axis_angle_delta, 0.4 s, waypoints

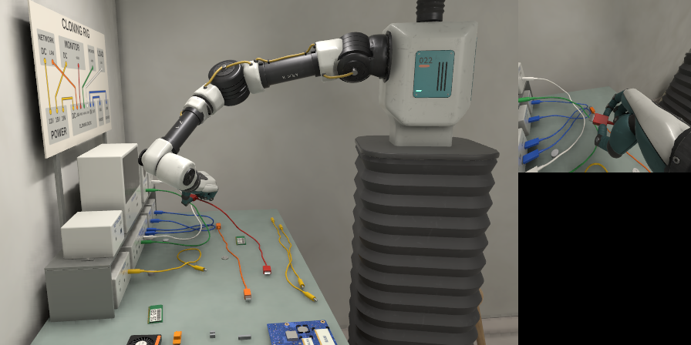R 26 -617 147, -48 -30 -82, -81 50 29, 8, tips 18 31 107, 19 61 109, 7 45 63, -10 43 56, -22 42 51. Base. Camera 1124 -265 470, -97 -15 -21, -15 99 0

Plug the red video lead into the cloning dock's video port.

position: 0.1 0.1 0.0; rotation: -0.92 0.10 0.39 0.1; gripper: 0.0; thumb: 0.0 0.6 -0.4; index: 0.1 -0.8 -0.4; middle: 0.0 -0.1 0.1; ring: 0.0 0.0 0.0; little: 0.0 0.0 0.0
base: -0.6 -0.8 4.7
